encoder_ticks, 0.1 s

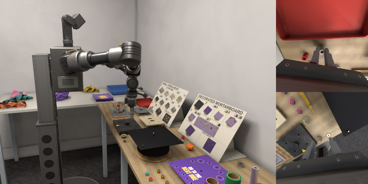R joints 106 42 -124 126 -64 -3 6, 417 -290 166, 0 0 -100, -28 -96 0, 46. L joints 84 34 -126 55 -54 16 -73, 605 443 30, 0 1 -100, -20 -98 -1, 17. Torso joints 823. Base. Camera 129 -1496 611, 25 94 -23, 97 -26 1
3253,2525,639,3486,1316,2008,2121,46,3002,2432,619,2671,1437,2234,1215,17,823,0,0,2048

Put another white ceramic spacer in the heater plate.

3253,2526,639,3487,1316,2008,2120,46,3060,2464,643,2789,1387,2190,1264,9,823,0,0,2048
